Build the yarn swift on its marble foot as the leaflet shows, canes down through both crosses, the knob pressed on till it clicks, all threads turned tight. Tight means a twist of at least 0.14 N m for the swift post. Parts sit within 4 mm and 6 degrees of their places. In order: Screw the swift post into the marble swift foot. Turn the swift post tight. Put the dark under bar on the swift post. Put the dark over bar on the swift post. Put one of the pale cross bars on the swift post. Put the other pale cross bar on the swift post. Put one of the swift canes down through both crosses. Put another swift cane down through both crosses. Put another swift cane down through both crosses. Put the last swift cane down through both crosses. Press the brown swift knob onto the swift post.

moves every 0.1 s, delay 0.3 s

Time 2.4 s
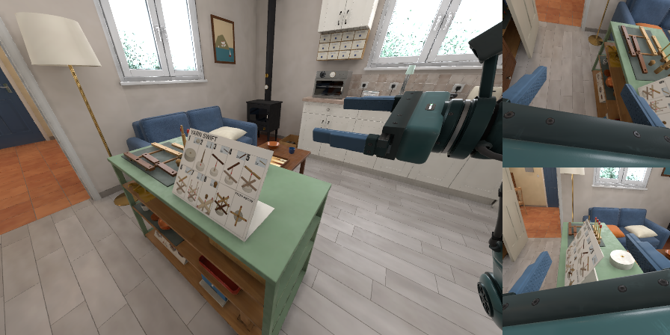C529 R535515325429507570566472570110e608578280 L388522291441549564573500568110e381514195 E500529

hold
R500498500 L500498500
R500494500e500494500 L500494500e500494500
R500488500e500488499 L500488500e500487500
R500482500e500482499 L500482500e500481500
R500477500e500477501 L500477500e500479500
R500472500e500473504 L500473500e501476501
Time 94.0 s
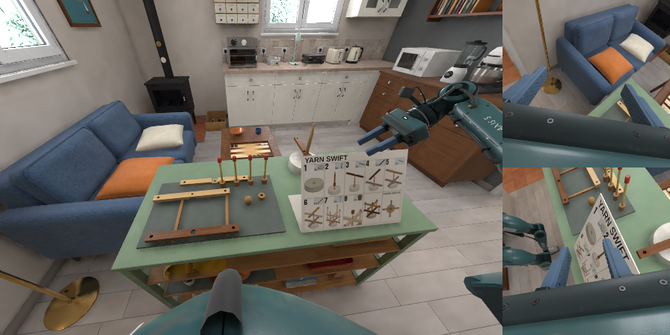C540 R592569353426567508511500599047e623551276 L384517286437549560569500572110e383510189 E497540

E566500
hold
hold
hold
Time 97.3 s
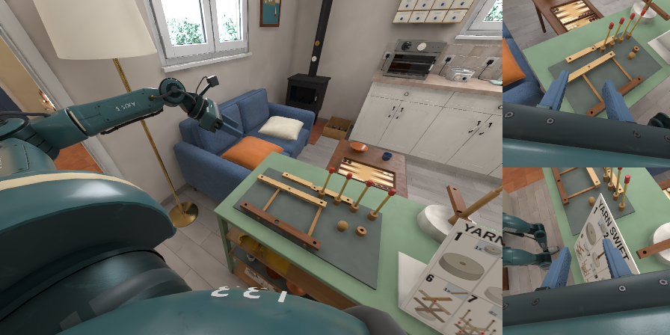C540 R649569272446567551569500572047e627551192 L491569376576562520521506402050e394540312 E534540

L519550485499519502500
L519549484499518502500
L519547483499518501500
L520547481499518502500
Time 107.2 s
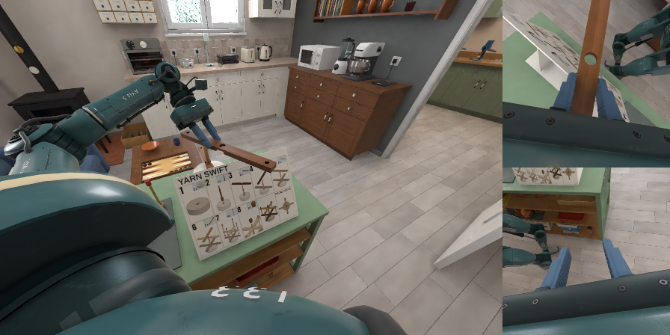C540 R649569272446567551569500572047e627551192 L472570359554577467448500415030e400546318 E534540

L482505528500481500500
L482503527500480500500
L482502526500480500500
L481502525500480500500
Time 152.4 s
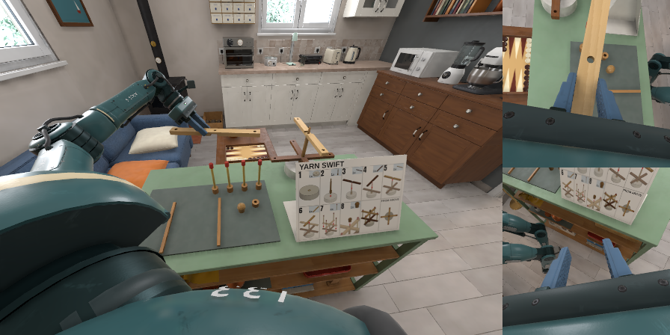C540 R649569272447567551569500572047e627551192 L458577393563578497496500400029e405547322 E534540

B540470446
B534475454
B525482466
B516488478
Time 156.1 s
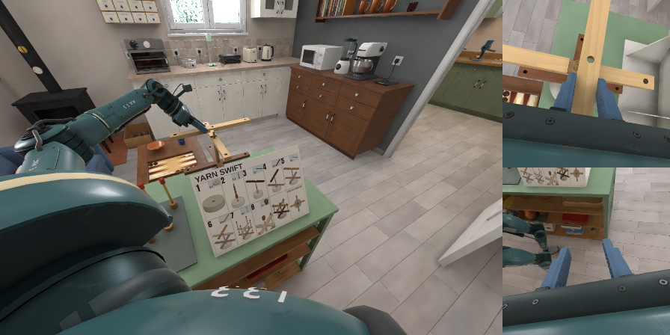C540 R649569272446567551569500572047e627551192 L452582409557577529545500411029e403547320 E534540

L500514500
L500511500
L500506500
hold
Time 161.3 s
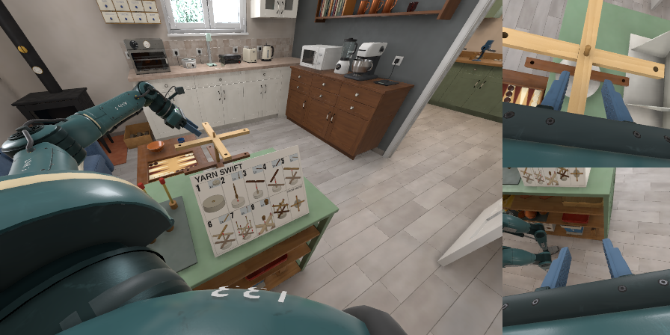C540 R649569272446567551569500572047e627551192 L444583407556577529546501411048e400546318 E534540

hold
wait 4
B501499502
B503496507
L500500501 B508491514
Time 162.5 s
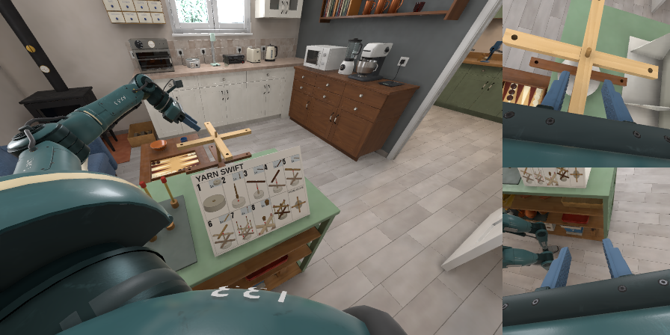C540 R649568272446567551569500572047e626551191 L444579408556577529546500411048e401546320 E534540

B527472546
B530469551
B532466554
B534465557
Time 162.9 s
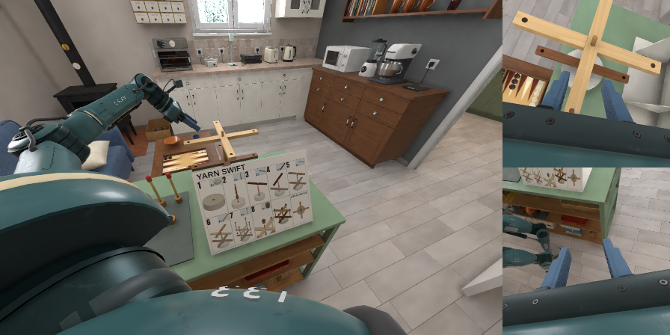C540 R649569272446567551569500572047e625551189 L444579408556577529546500411048e401546320 E534540

B535464559
B536464560
B535464559
B535465559
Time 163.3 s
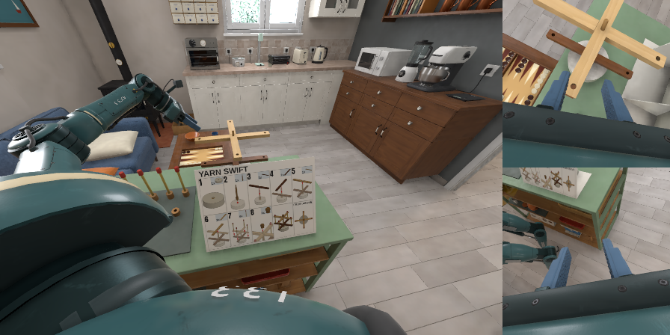C540 R649569272446567551569500572047e624551189 L444579408556577529546501411048e400546321 E534540

B533466556
B532467554
B529470550
B526473545
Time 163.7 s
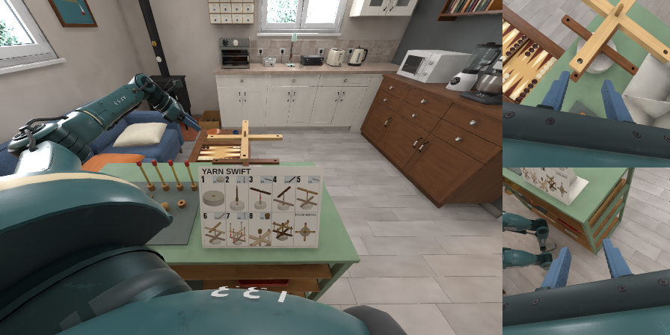C540 R649569272446567551569500572047e624551189 L444579408556577529546501411048e400546321 E534540

B523476539
B519479534
B515483527
B511488519
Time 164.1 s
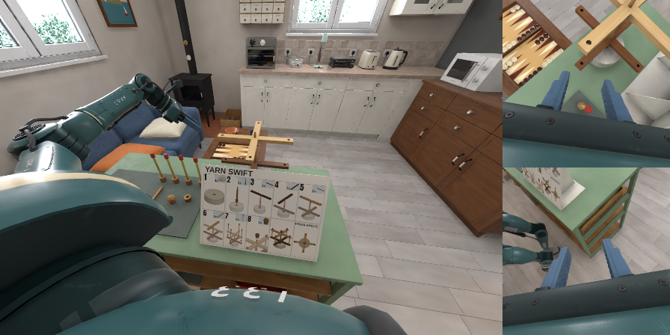C540 R649569272446567551569500573047e625551190 L444579408556577529546500411048e400546320 E534540

B507492512
hold
hold
hold
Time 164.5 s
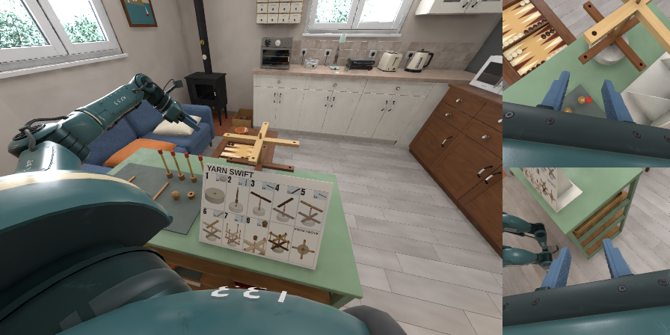C540 R649569272446567551569500572047e626551191 L444579408556577529546500411048e401546319 E534540

hold
hold
hold
hold
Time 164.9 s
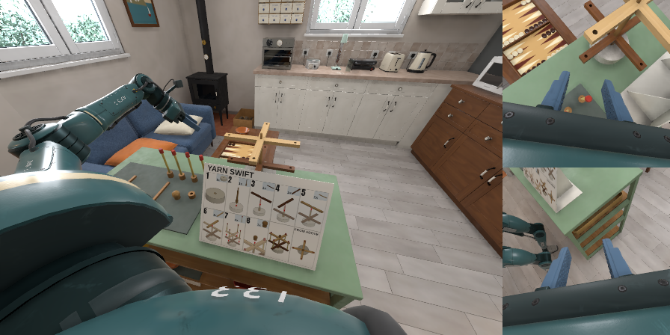C540 R649569272446567551569500572047e627551192 L444579408556577529546500411048e401546319 E534540

L499508497500501499488
L497516493501503499500
L495526490501507498500
L495532488501511496500
L495537488501511496500
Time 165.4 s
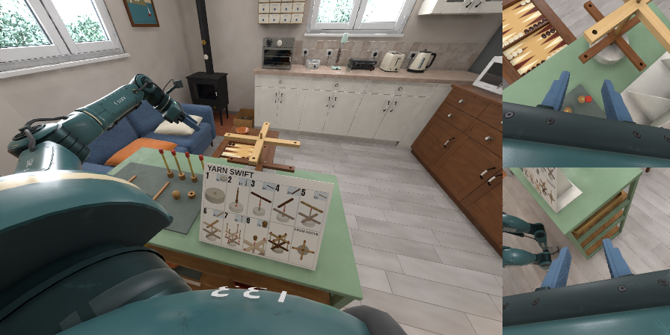C540 R649569272446567551569500572047e627551192 L444580408557577529545500411044e400546318 E534540

L495537489502508497500
L497531491
L498523493500501500500
L499512496
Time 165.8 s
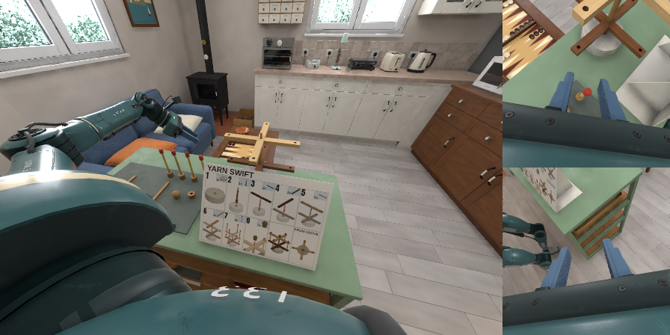C540 R649569272446567551569500572047e627551192 L442593403564574522533500406036e399547316 E534540

hold
hold
L500500500
L501501500
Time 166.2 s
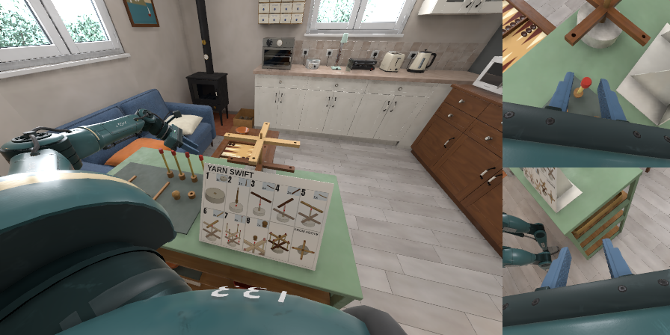C540 R649569272446567551569500572047e627551192 L441603400565573520530500404036e398549315 E534540

L504506500
L507513499501500501500
L507518500
L504519500
L501517500
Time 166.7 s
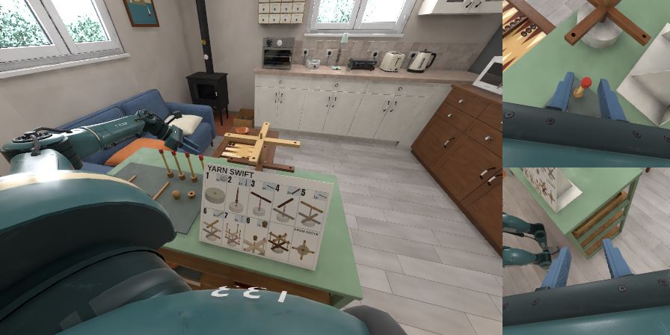C540 R649569272446567551569500572047e627551192 L442604400565573520530500404036e398549316 E534540

L500512500
L500506500
L500502500
hold
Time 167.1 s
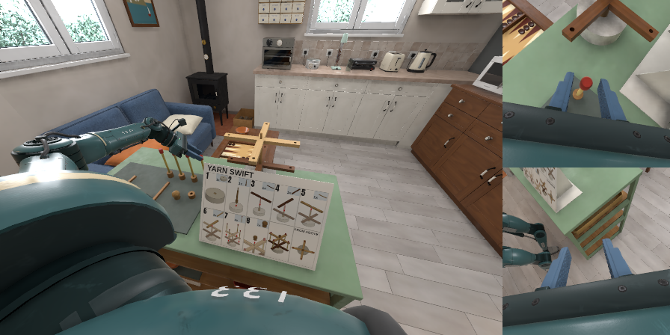C540 R649569272446567551569500572047e627551192 L444612400565574521530501404036e399552316 E534540

hold
L500500500500500500464
hold
hold
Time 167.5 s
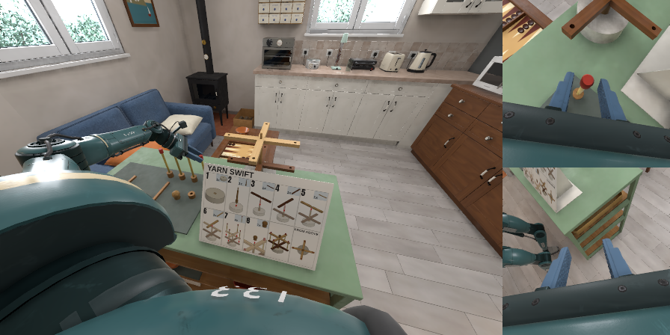C540 R649569272446567551569500572047e627551192 L444613400565574521529501404036e400553316 E534540

hold
hold
hold
L500499500
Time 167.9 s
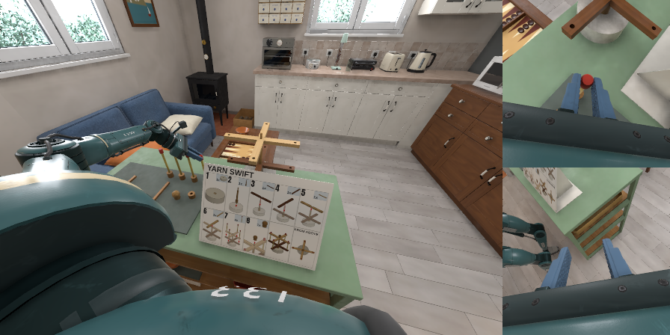C540 R649569272446567551569500572047e627551192 L444613400565574521529501404017e400552316 E534540

L500494500
L500486500
L501476500
L503468499
L514463499
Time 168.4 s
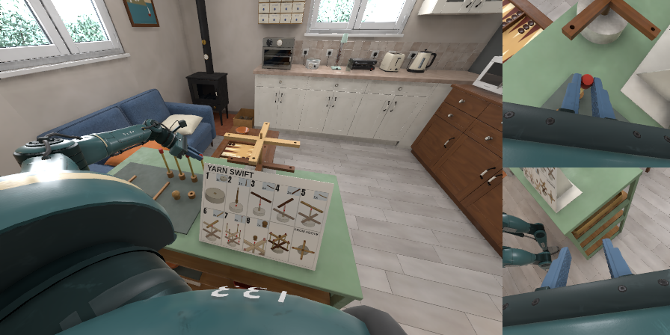C540 R649569272446567551569500572047e627551192 L444612400564574521530501404016e399552316 E534540

L526462500
L535463500
L540463500
L541463500499500500500
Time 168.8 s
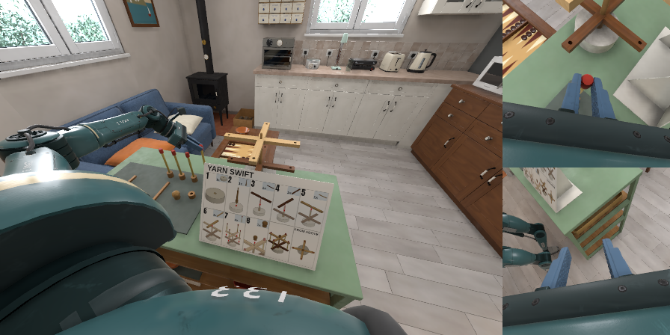C540 R649569272446567551569500572047e627551192 L448598400564574521530501405016e398547315 E534540

L541462501499499500500
L541462501500498500500
L541462500500497500500
L540463499500496500500
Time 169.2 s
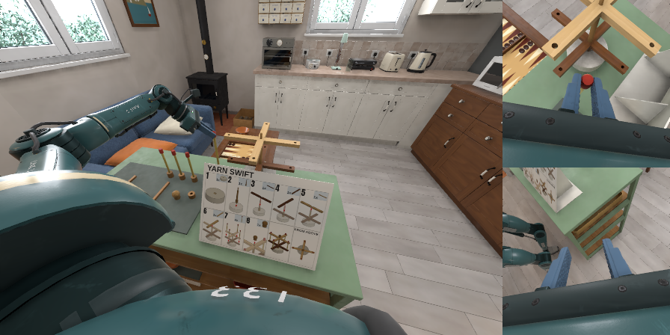C540 R649569272446567551569500572047e627551192 L464582400564574521530501405016e400548318 E534540

L539463500500495500500
L540462500500493500500
L540463500500492500500
L540468498500491500500
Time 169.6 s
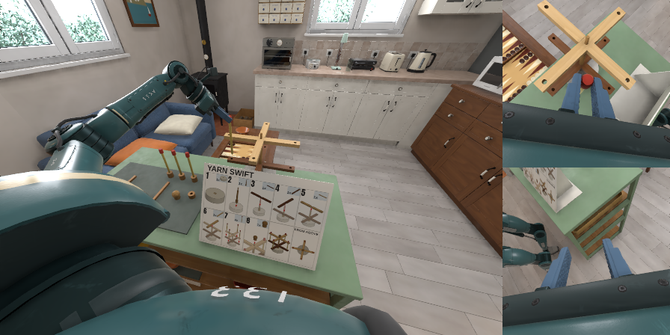C540 R649569272446567551569500572047e627551192 L482566400563574525535501406016e409549325 E534540

L539473497500490500500
L539480496500488500500
L540486495500486499500
L540493494500485499500
